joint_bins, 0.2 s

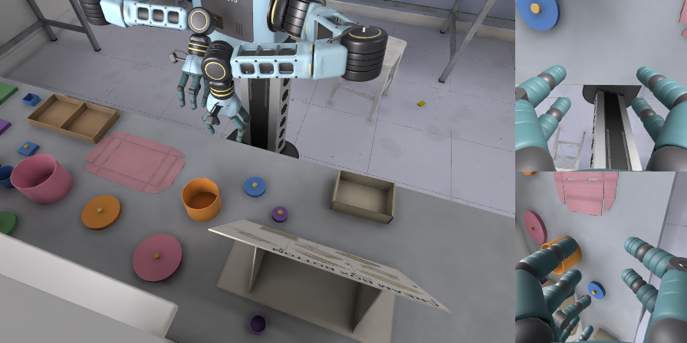R joints 93 13 -93 129 -123 94 102, 361 44 160, 56 14 -82, -80 -20 -57, 44, tips 18 -30 131, 19 30 131, -19 30 131, -19 -29 131. L joints 114 58 -109 125 -79 84 -11, 385 190 152, 0 0 -100, 24 -97 0, 66, tips 18 41 131, 19 -41 131, -19 -41 131, -19 41 131. Torso joints 655. Base. Camera 816 583 781, -47 -32 -82, -56 83 -1

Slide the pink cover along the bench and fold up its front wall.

128 128 128 128 128 128 128 100 128 128 128 128 128 128 128 128 128 128 128 128 128 128 128 128 128 128 128 151 128 128 128 128 128 128 128 128 128 128 128 128 128 137 95 128
